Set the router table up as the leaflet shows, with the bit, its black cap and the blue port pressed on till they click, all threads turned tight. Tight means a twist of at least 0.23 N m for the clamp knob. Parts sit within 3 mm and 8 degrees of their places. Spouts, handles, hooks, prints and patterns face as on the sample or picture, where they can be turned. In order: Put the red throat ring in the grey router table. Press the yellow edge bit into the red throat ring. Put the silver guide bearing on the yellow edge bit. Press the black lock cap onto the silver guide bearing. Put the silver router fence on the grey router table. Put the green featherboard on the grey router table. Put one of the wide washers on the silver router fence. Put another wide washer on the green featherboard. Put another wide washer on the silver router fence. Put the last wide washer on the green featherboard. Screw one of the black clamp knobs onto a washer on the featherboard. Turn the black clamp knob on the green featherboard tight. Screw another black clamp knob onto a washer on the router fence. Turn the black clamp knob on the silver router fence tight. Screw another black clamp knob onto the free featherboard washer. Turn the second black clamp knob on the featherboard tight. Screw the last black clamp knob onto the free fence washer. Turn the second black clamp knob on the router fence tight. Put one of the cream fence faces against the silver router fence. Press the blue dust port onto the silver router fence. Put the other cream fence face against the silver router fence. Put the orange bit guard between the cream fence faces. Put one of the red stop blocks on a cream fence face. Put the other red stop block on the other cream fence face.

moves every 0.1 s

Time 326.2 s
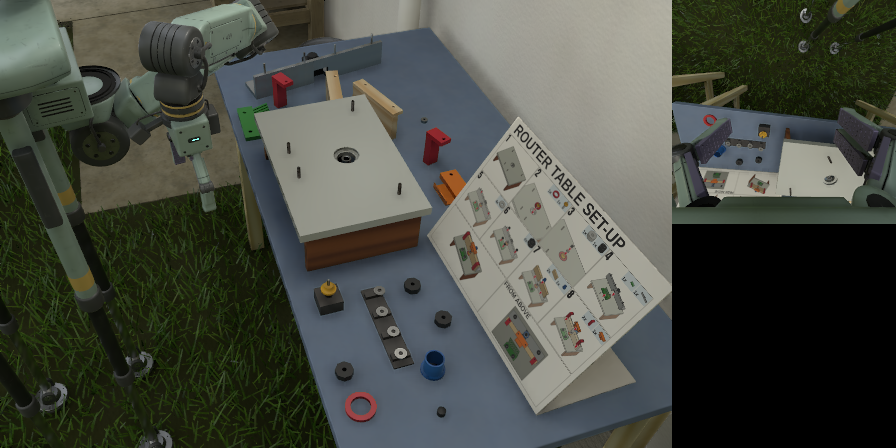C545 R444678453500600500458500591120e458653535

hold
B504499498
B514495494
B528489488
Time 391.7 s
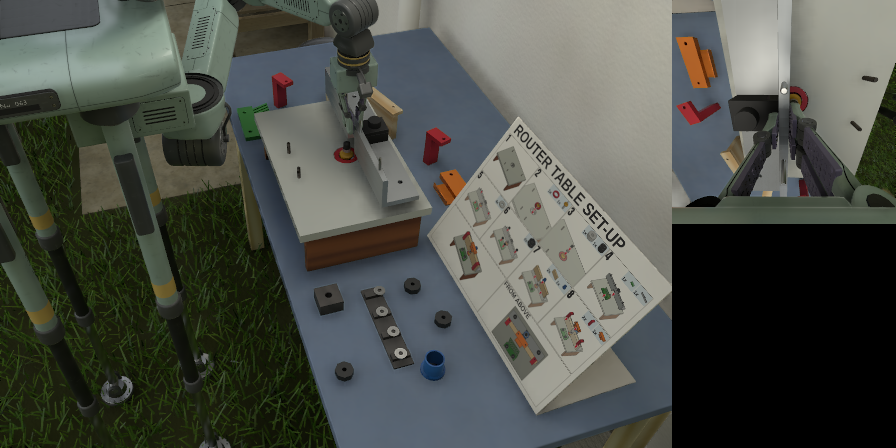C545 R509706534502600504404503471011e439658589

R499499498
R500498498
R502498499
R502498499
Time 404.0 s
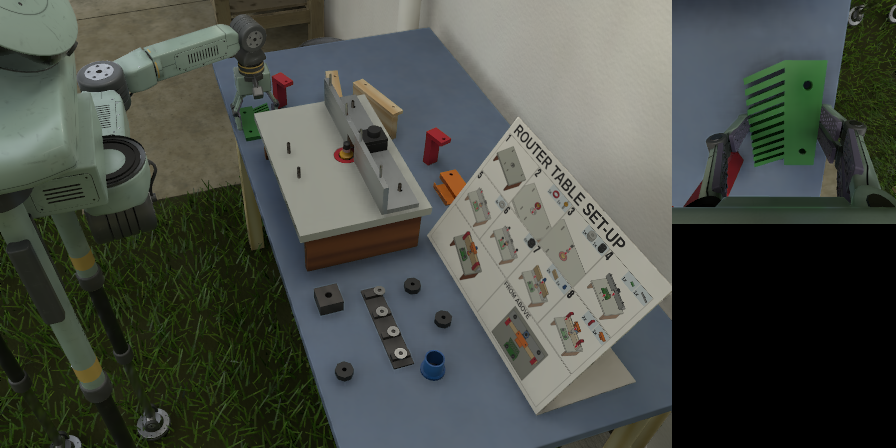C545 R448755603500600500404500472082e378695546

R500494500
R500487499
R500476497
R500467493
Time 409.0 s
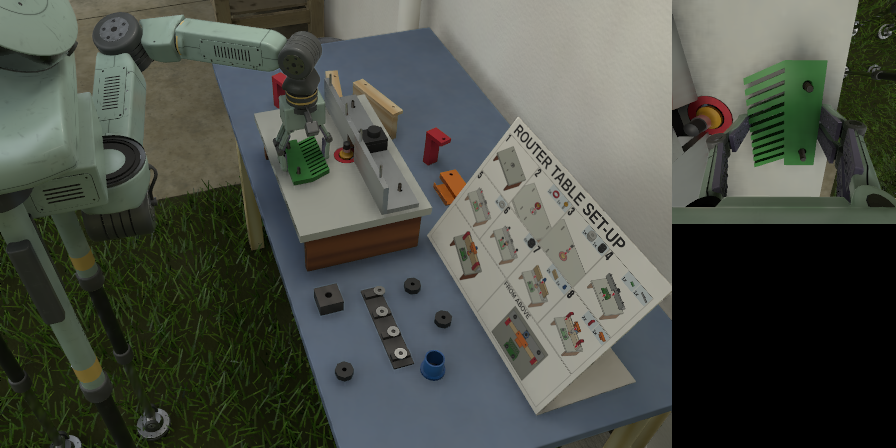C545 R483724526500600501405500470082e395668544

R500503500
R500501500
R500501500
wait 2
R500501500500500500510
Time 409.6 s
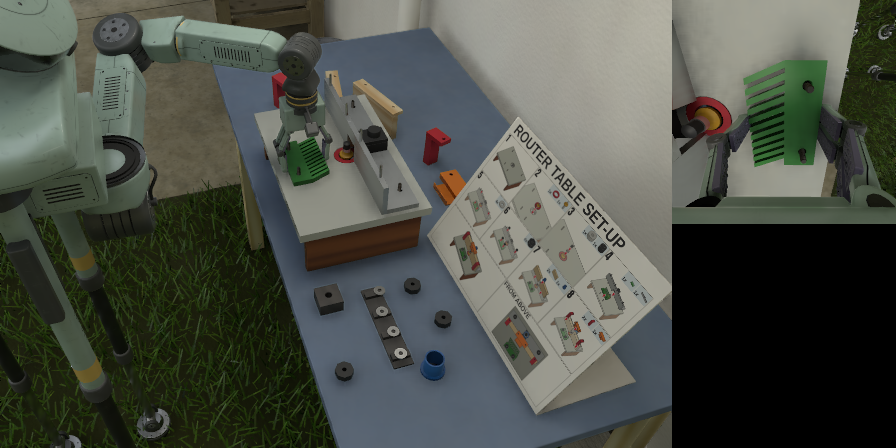C545 R483724526500600501405500470082e395668544

hold
hold
hold
hold
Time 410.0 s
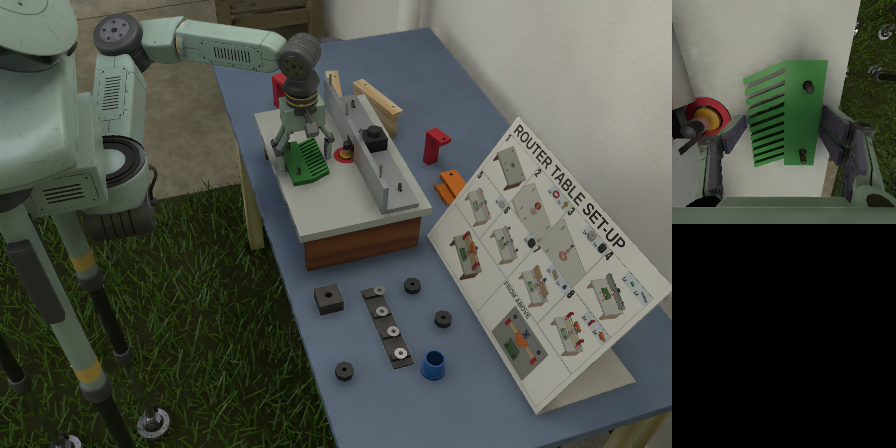C545 R483724526500600501405500470092e395668544

hold
R500494500
R500487500
R500476499
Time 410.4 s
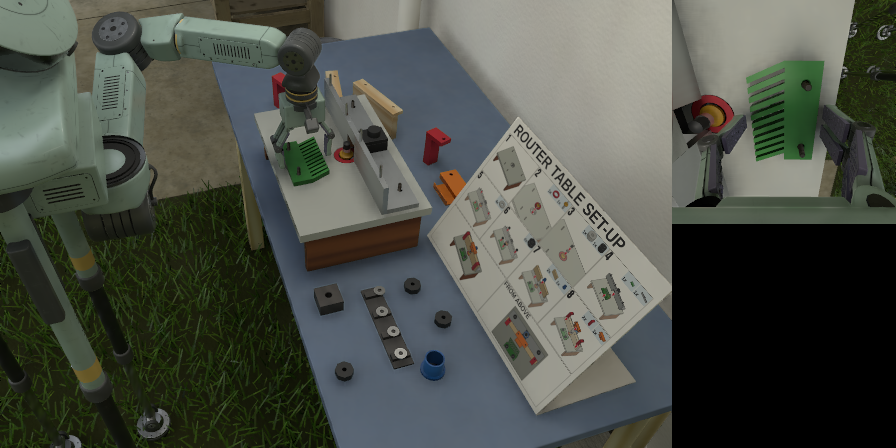C545 R483721526500600501405500470092e395667544

R502470497500498500460
R507473488500491500460
R513483478500485500460e520494499
R516493473500482500460e524498501
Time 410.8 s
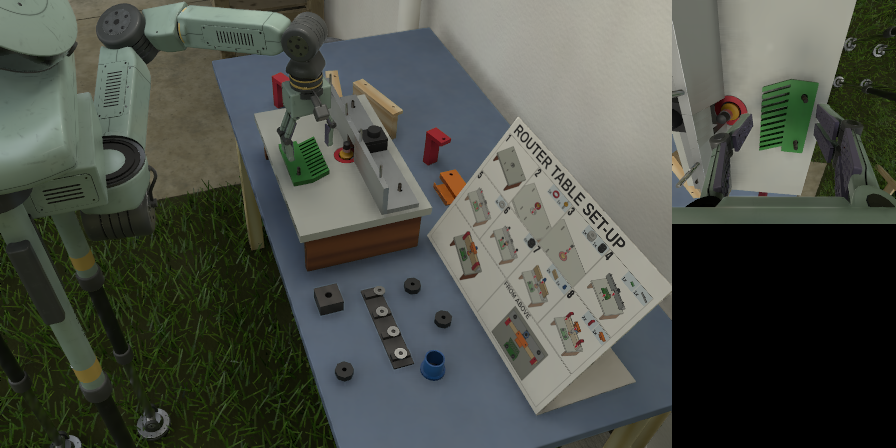C545 R486711521500600501409501459078e399662542

R516500473500481500460e525501502
R516503473500481500461e526503502
R516504473500482500500e525499499
R517504472500481500500e525497497
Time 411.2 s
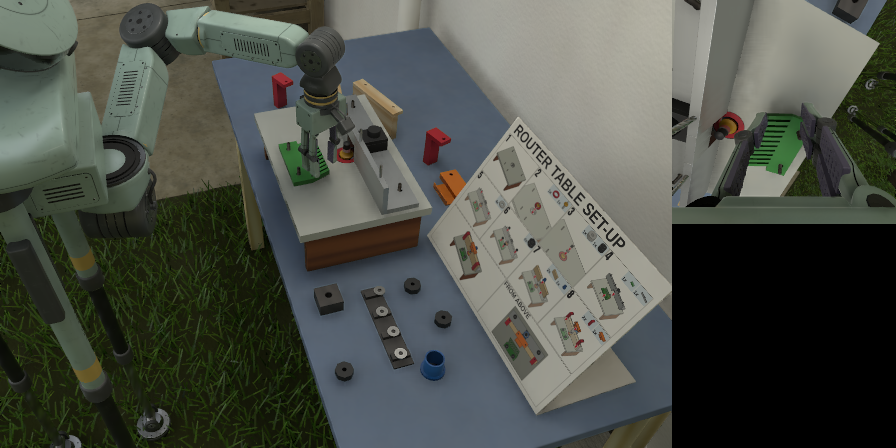C545 R493712509500600501424500435043e410662542

R516503472500481500500e527503499
R516503473499481499500e527502497
R516503473499481499500e527504497
R516503472500481500500e529506497
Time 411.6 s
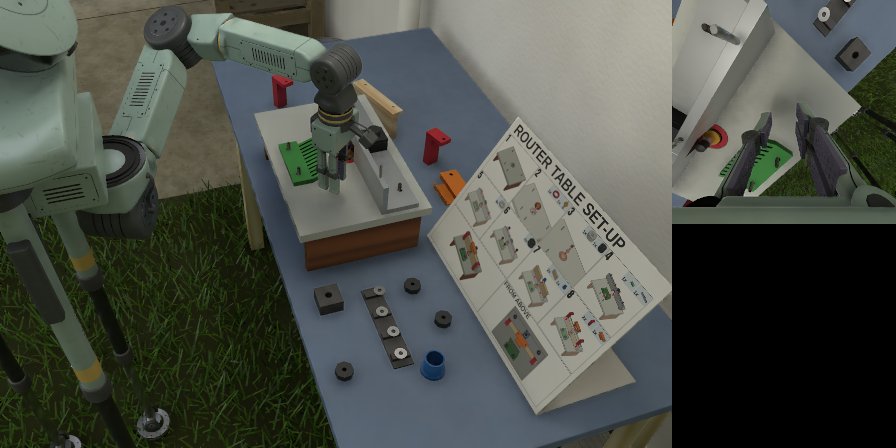C545 R501713496500600501448500415031e422663541

R516504472500481500500e528500493
R516504473500481500500e527498491
R516504473500481499500e528505493
R517504472500481499500e529505492
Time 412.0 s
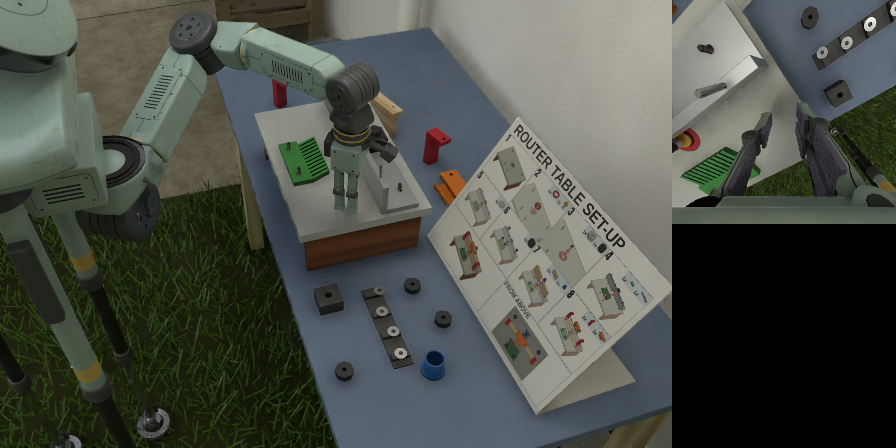C545 R508715484500600501474501403031e435664538

R516505473499481500500e526499489
R516505473499481500500e528505489
R516505472500481499500e529508489
R517506472500481499500
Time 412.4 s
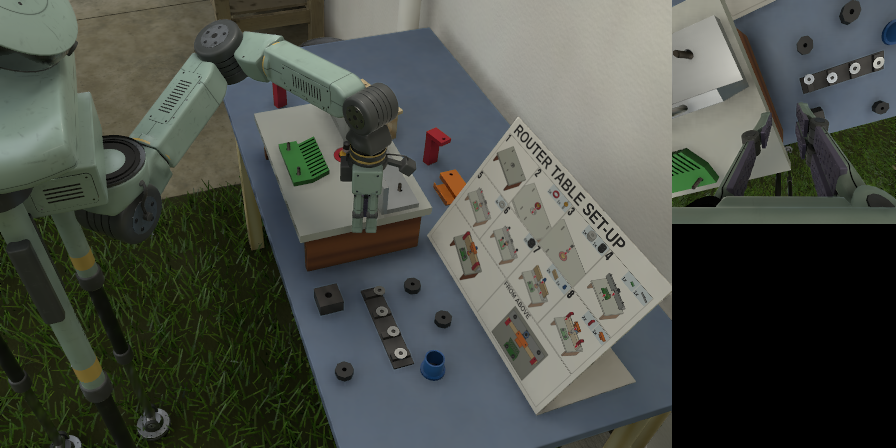C545 R514717474499600500498500400031e447665533

R516507473500481500500
R515511474500481500500e523502485
R515517475500482499500e526515488
R511527482499488499500e520521494
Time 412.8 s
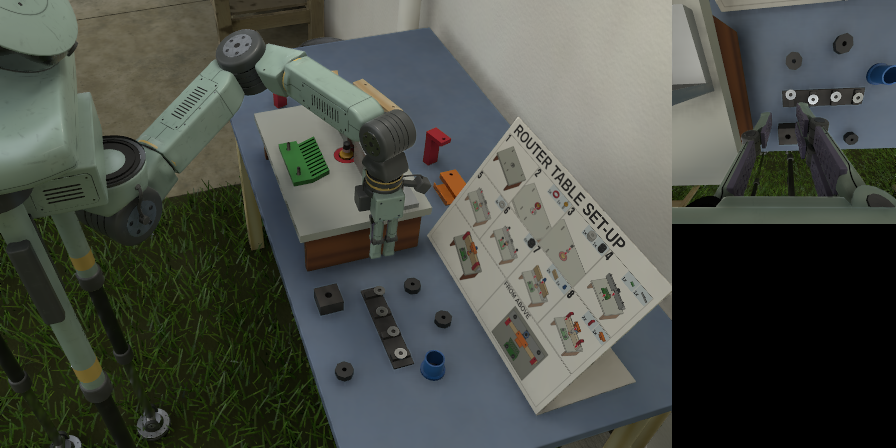C545 R521723461499600500528501404031e458667527

R506536488499492500500e513520498
R503536495e506515501
R501531498500499499500e504514502
R500524499
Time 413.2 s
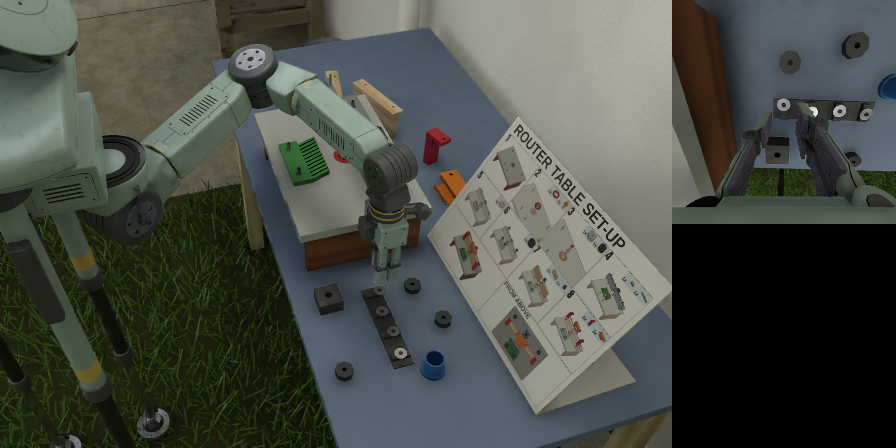C545 R522736459499600500533500406031e462674526

R500518500
R500511500500500500500
R500506500
R500503500
